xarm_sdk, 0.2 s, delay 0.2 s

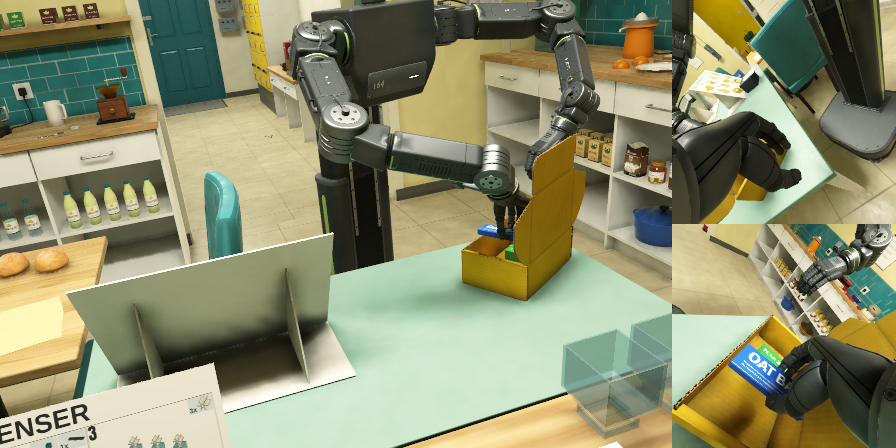R 497 -41 118, -2 1 -100, -20 98 1, 31, tips 13 16 104, 17 60 106, 3 60 106, -11 59 103, -23 55 92. L 386 230 147, 0 1 -100, 33 94 1, 28, tips 13 -19 104, 17 -59 105, 4 -60 105, -10 -60 102, -23 -62 91. Base. Camera 1196 -939 636, -77 51 -39, 58 80 -11
right.set_servo_cartesian([496.8, -40.6, 118.4, 179.2, -1.0, -168.6])
right.set_gripper_position(323)
right.move_thumb(12.8, 16.3, 104.3)
right.move_index(17.4, 59.5, 105.6)
right.move_middle(3.5, 59.5, 105.5)
right.move_ring(-11.4, 59.2, 102.6)
right.move_little(-22.7, 54.5, 91.8)
left.set_servo_cartesian([385.6, 229.8, 146.6, 179.2, -0.2, 160.6])
left.set_gripper_position(297)
left.move_thumb(12.5, -18.7, 104.3)
left.move_index(17.4, -59.3, 105.1)
left.move_middle(3.7, -59.5, 105.1)
left.move_ring(-10.2, -59.9, 101.9)
left.move_little(-23.2, -61.7, 91.5)
base.move(0.0, 0.0, 0.0)

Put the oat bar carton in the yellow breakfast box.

right.set_servo_cartesian([495.8, -18.5, 35.7, 179.0, -0.6, -168.4])
right.set_gripper_position(165)
right.move_thumb(13.6, 39.4, 98.3)
right.move_index(17.0, 46.6, 102.3)
right.move_middle(3.2, 51.9, 103.2)
right.move_ring(-10.5, 55.9, 101.4)
left.set_servo_cartesian([385.5, 229.7, 146.6, 179.2, -0.2, 160.6])
left.set_gripper_position(298)
left.move_thumb(12.5, -18.8, 104.3)
left.move_index(17.3, -58.8, 105.1)
left.move_middle(3.7, -59.6, 105.1)
left.move_little(-23.5, -61.5, 91.7)
base.move(0.1, -0.1, 0.0)
